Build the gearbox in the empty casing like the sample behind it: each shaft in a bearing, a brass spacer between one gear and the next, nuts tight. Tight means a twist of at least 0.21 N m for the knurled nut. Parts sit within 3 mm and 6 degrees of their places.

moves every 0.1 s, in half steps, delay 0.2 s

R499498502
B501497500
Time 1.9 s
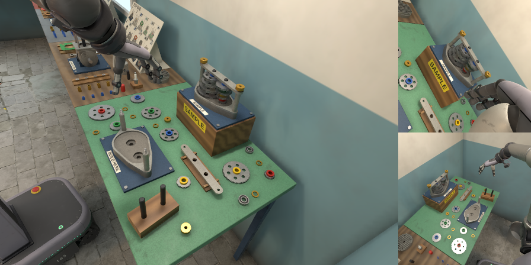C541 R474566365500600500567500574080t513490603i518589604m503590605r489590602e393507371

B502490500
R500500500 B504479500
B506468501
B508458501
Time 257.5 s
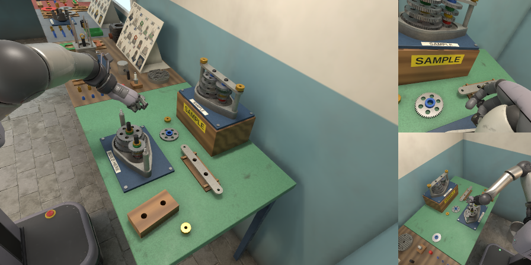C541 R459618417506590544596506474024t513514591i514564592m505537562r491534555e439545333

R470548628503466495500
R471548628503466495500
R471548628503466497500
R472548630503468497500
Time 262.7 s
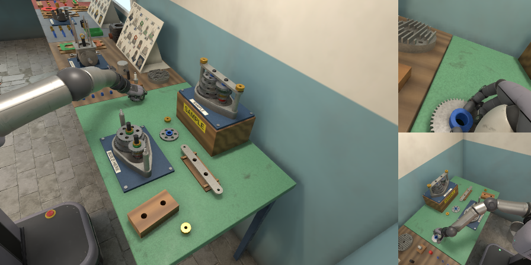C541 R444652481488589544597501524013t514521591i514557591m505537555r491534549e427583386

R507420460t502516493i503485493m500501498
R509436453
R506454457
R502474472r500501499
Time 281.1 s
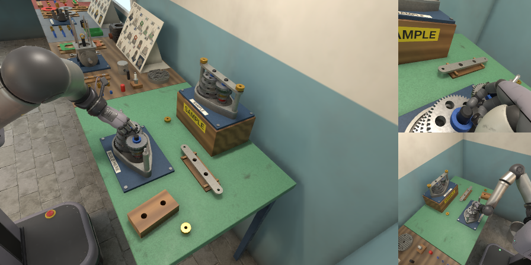C541 R456631399522589539585501448023t513515591i513566591m505536562r491534555e442549336

R498500501t500504499i500497499m500500497
Rt500498500i500499500m500500501r500500501
Rm500500502
R498486501i500501501
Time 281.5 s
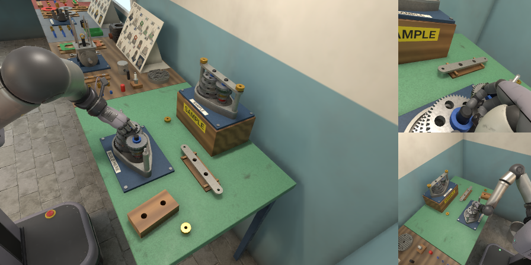C541 R456631399522589539585502448019t513518590i514563591m505536560r491534554e442549336

R498464501
R502430499499494498500
R506400498495488497500e476468440
R527396492491478498500
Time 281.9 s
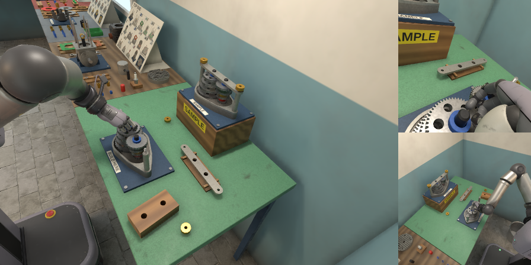C541 R456627399522589539586501448023t513514590i514564591m505536562r491534556e440547334

R556416483485468500500
R582454473483460499500
R595494469480458498500
R593522470480456498500
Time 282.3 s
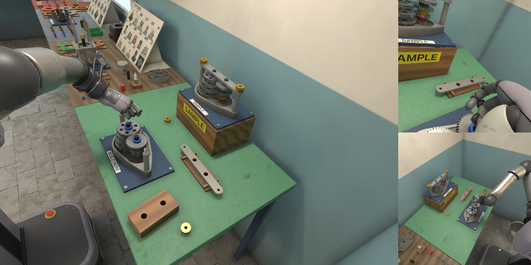C541 R463612397517592536593498463023t513514590i514564592m505536562r491534556e438545320

R589536471480456498500
R586540472480456498500
R584542473480458498500
R582540473480458498500
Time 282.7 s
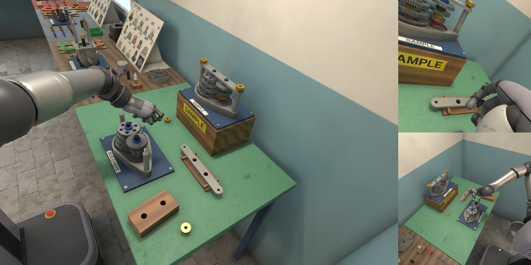C541 R479617391509595529599494488023t513514590i514564592m505536562r491534556e440552311

R582540473480456498500
R582540473481456499500
R584540473481456499500
R588542472480456498500
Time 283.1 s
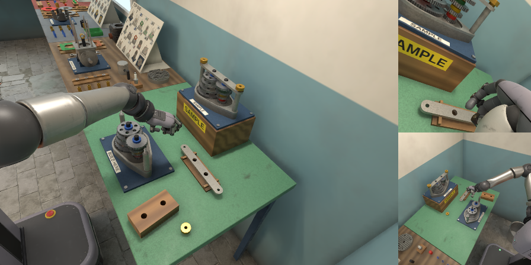C541 R493624386503598519599494514023t513514590i514564592m505536562r491534556e442557308

R589544471480456498500
R593548470482458497500
R593552470482460497500
R582554473484466496500
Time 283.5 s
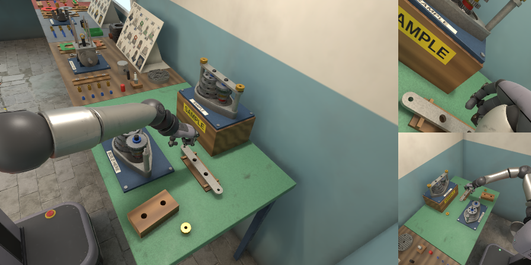C541 R508632381500600509592497539023t513514590i514564592m505536562r491534556e446562311

R561550480489472497500
R534538490493482498500
R515520495
R504506499
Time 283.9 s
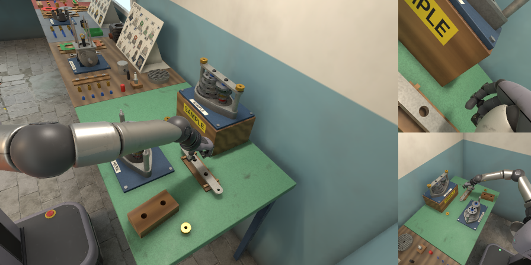C541 R520641377500600501584500554023t513514590i514564592m505536562r491534556e450571315

hold
hold
hold
Rt500499503i500503504m500500503
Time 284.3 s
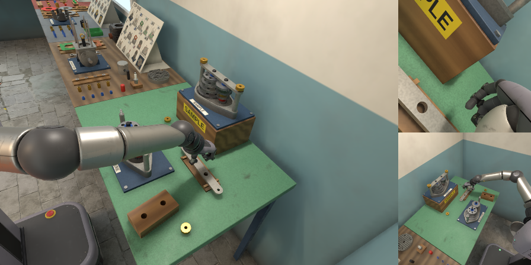C541 R521642377500600501583499555023t513514590i514564592m505536562r491534556e450572315

Rt501493510i501511511m499502517
Rt500483513i502519512m499519535
Rt499478510i503521508m500546539
Rt500483504i504511503m501546526
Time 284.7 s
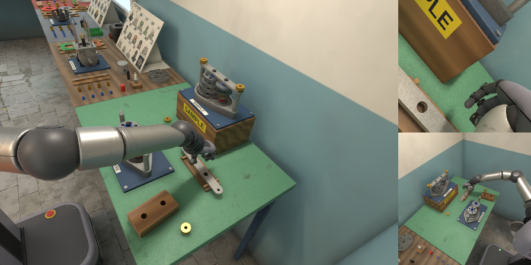C541 R521642377500600501583499555036t514508599i514575602m504538579r491534556e450572315

Rt499491500i502506500m501537509
Rt500496500i504501500m501518500
hold
hold
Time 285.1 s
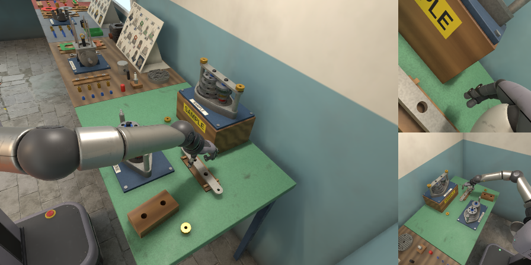C541 R521642377500600501583499555080t513491603i518589604m505586606r491534556e450572315

Rm500501500
hold
hold
hold
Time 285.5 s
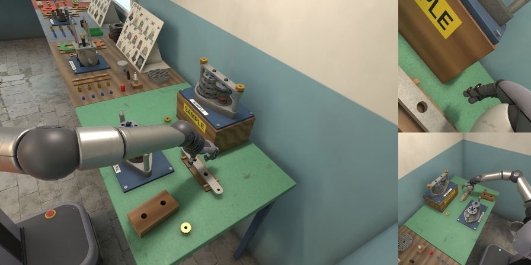C541 R521642377500600501583499555080t513490603i520589604m506590605r491534556e450572315

hold
Rt499509501i500494501m500496500
Rt499517501i500486501m500488500
Ri500487501
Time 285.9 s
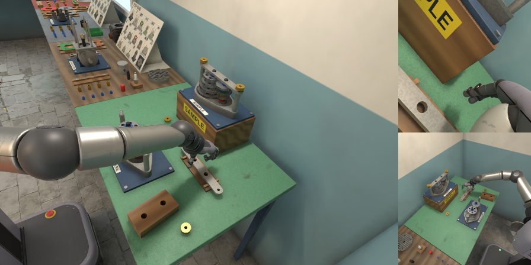C541 R521642377500600501583499555080t513491604i520588605m505589605r491534556e450572315

Rt500513500i500489500m500488500
Rt500506500i500490500m500488500
Rt500504500i500500499m500498500
Rt501511500i499497500m500497500r500500499
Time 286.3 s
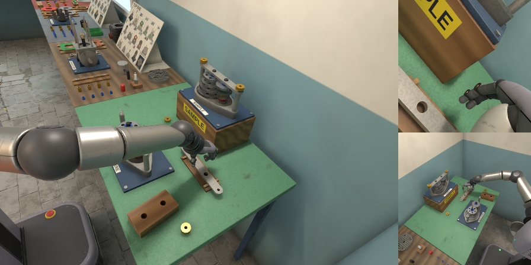C541 R521642377500600501583499555052t513508604i520572606m505574605r491534556e450572315

Rt500503500i500497500m500497500r501500500
Rt500506500r500500499
Rt501514497i500490499m500490498r500500498
Rt500499500i500499500m500499500r499500500
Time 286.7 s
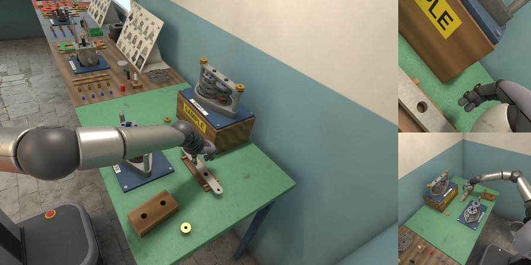C541 R521642377500600501583499555042t513514604i520568606m505570605r492534555e450572315

Rt500495500m500499500r500500501
hold
hold
R496500501
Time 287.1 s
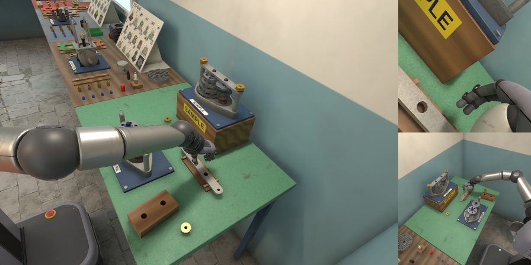C541 R521642377500600501583499555040t513514604i520566606m505567605r492534555e450572315

R495512504
R493528506498500501500
R493538506
R495540504
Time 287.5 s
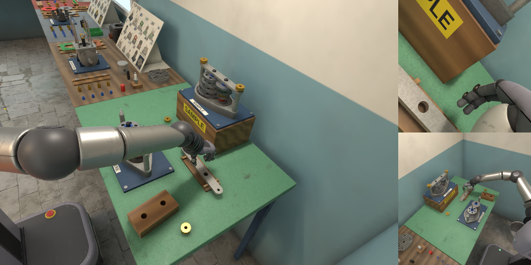C541 R520644377500600501583500555042t513513604i520567606m505567605r492534556e451572316

R496532501
R496524501
R498514501
hold
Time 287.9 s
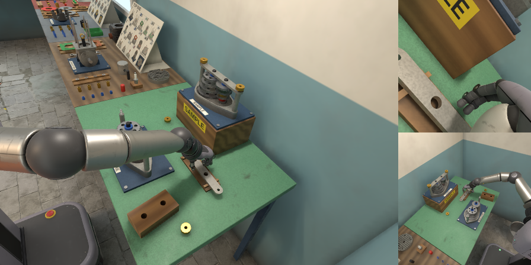C541 R520650378500600500583500555042t513513604i520567606m505567605r492534556e451575317

hold
hold
Rt500504500i500496500m500496500
Rt500505500i500495500m500495500
Ri500495500m500495500
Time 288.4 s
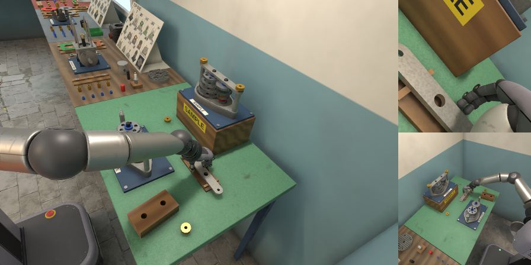C541 R520651378500600500583500555041t513513604i520566606m505566605r492534556e452575318

Rt500504500i500494500m500495500
Rt500504500i500494500m500495500
Ri500494500m500495500
Rt500503500i500499500m500495500
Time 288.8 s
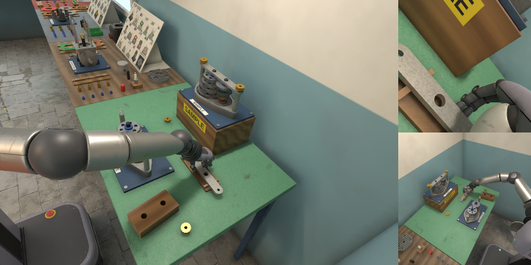C541 R520651378500600500583500555029t513518604i520560606m505560605r492534556e452575318

Rt500499500i500498499m500499500
Rt501510498i499493498m500496498r500500499
Rt502521494i498488497m499491496r500500497
Rt503529490i498486496m499488495
hold
Ri499485495m500488495r500500498
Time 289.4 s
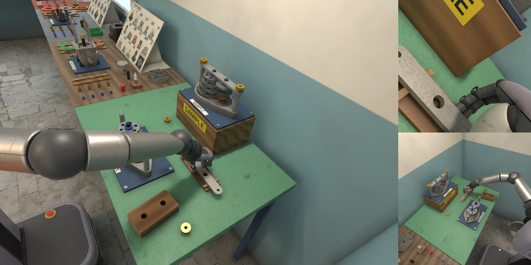C541 R520651378500600500583500555024t513520604i520557605m505557605r492534554e452575318

Rr500500498
Rt502527490r500500498
Rr500500498
hold
Rr500500498
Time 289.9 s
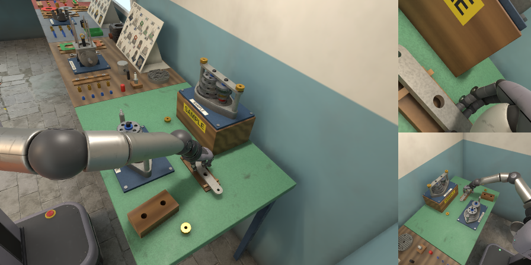C541 R520651378500600500583500555023t513521604i521556605m506557605r492534551e452575318

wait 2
R496496501t503527490r500501498
R498490501
R498478501
R498456501
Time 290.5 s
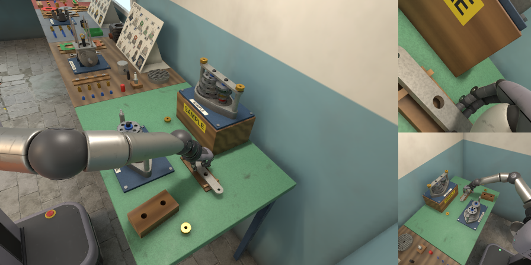C541 R520651378500600500583500555023t512521604i521556605m506557605r492535548e452575318

R492434502t504527490r500501500
R479416506
R461412510
R453424510
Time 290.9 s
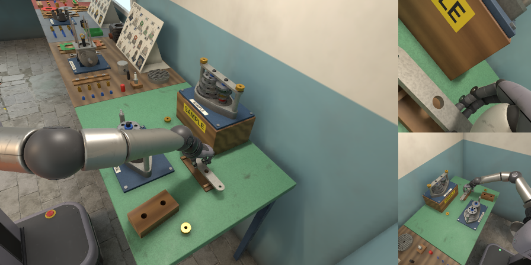C541 R519644378500600500583500555023t513521604i521556605m506557605r492535547e450571315

R453444510
R467468508
hold
hold
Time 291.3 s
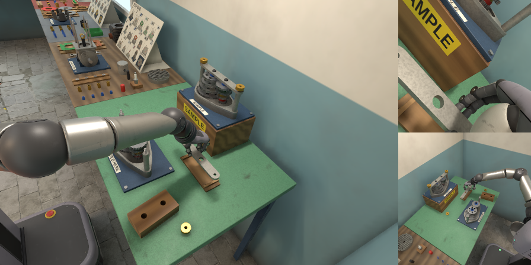C541 R512632379500600500583500555023t513521604i521556605m506557605r492536547e447565311

R496498501
hold
hold
R478488504
R457480511
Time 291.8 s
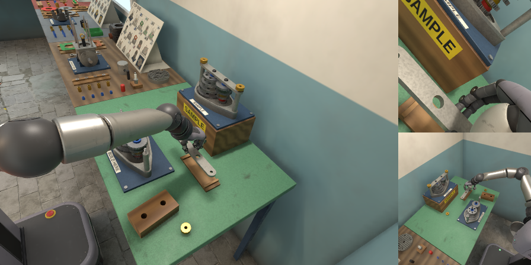C541 R511632380500600500583500555023t513521604i521556605m506557605r492536547e447565311

R430468517498502501500
R408462521
R395456525
R389454527500502500500
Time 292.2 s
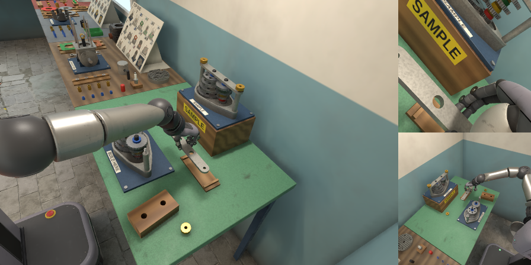C541 R502628382500600500584500555023t513521604i521556605m506557605r492536547e444561308

R387452528
R385452528501502502500
R385454526499502502500
R387458526
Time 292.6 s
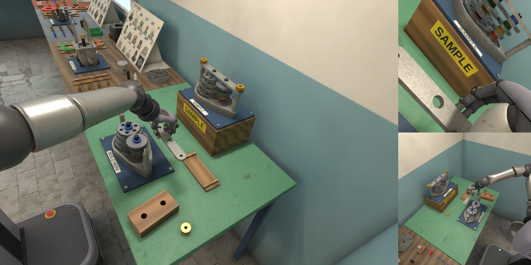C541 R483620386500600500584500554023t513521604i521556605m506557605r492536547e439554305

R397474525498502501500
R411490523
R438510516
R463522509
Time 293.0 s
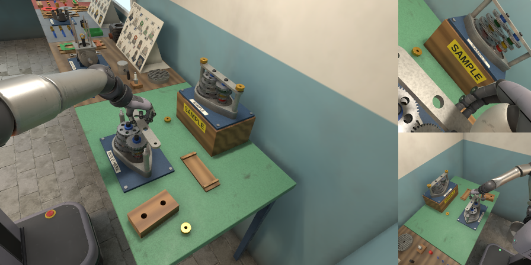C541 R466615390500600499585501553023t513521604i521556605m506557605r492536547e436548306

R483520505501500502500
R492512502
hold
hold
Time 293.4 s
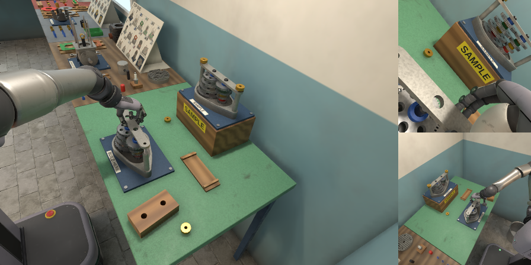C541 R461619391499600499585501553023t513521604i521556605m506557605r492536547e436548308

hold
R501506502
R501514502
R501522502
R498522501
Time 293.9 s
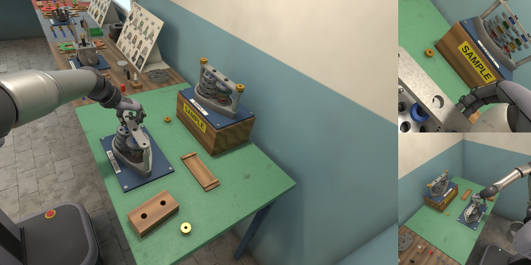C541 R461619391499600500585501553023t513521604i521556605m506557605r492536547e437548308

R498516501t505528490m499488496
hold
hold
hold
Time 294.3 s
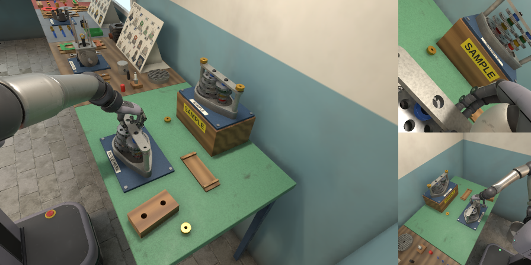C541 R461623391499600499585501553023t514521604i521556605m506557605r492536547e438549309

R498504501
R498512501
R498518501
R499518502
